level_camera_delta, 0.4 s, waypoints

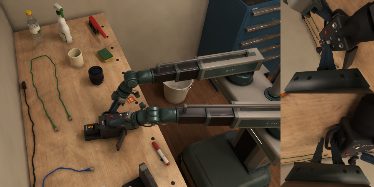R -162 1141 766, -47 85 -23, 19 -16 -97, 22. L -139 1079 661, -78 59 19, 57 81 -14, 0. Camera 1184, -1 79 62, 100 1 0

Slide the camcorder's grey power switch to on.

R510475510488502518501 L530480470503500510500
